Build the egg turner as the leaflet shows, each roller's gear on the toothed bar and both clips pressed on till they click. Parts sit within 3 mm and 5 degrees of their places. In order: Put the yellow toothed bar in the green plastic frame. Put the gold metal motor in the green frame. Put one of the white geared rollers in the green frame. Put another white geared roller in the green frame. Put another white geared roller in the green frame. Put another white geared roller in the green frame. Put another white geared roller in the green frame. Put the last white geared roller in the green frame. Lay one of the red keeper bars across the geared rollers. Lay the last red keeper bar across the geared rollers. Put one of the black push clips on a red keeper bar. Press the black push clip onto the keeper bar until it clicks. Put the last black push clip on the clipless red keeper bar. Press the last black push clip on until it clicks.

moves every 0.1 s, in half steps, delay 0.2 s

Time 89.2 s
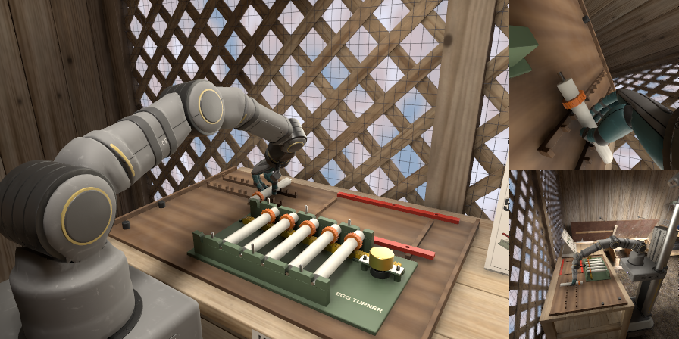C519 R506601491522593528421500561018t513523604i518553606m504554605e474528407

R500468500
R497440489500508500500
R489418468501520501500
R478416440503536503500e456362447
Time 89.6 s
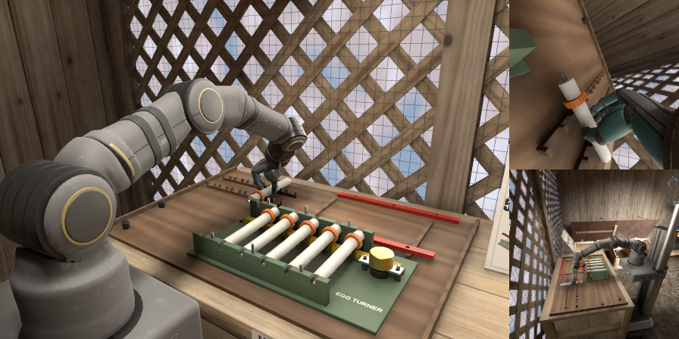C519 R506599492522593528421500561017t513524604i518553605m503554605e474527407

R466436412504554504500e445350425
R457460395504568504500e439362411
R454478392504578504500e437384407
R460484400504584504500
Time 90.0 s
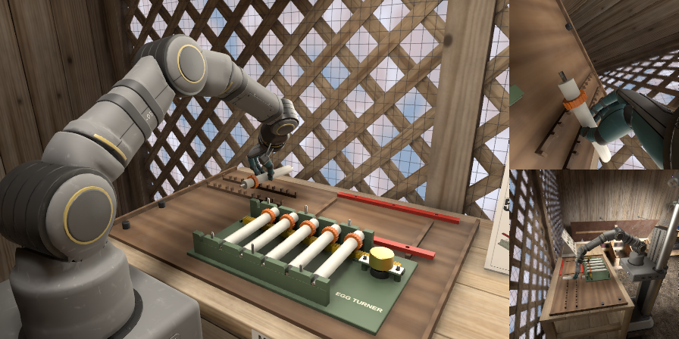C519 R504586484526593526433498574017t513524604i518553605m503554605e467508399

R469490423504580504500
R478496442503574503500
R485500458501568501500
R488502466501566501500
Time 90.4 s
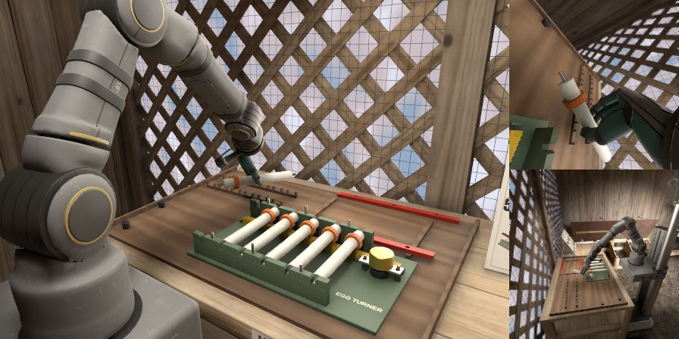C519 R497583468533593516474493596017t513524604i518553605m503554605e458491385

R490500473503564503500
R492496479506566500500
R494492480507574498500
R492486479508584494500
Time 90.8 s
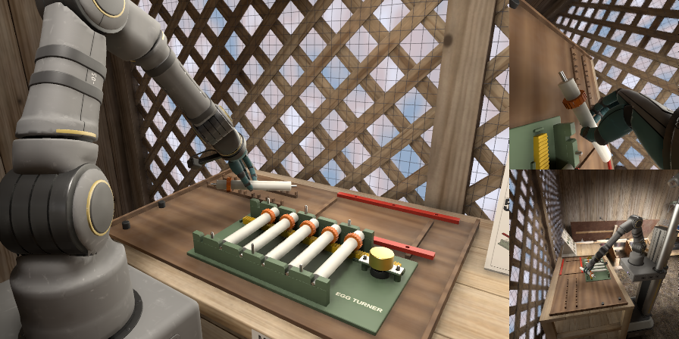C519 R494583461536593503512492599017t513524604i518553605m503554605e444488384

R490482479510590493500e349576533
R490482479510592490500e373584528
R491486478510594490500
R492490476507594490500
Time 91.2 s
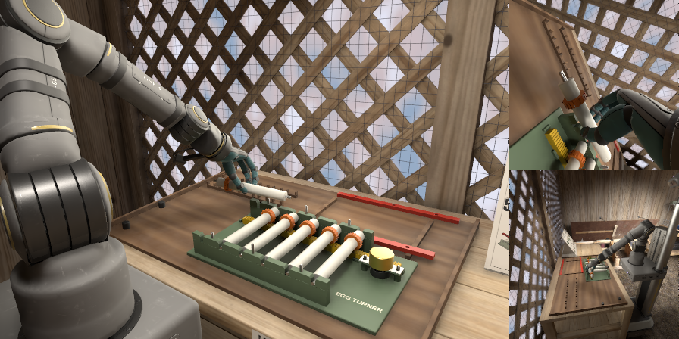C519 R493583456535593489555489583017t513524604i518553605m503554605e420496390

R492492476504592490500
R492494473503592491500
R494494472501592490500
R492494470500592492500
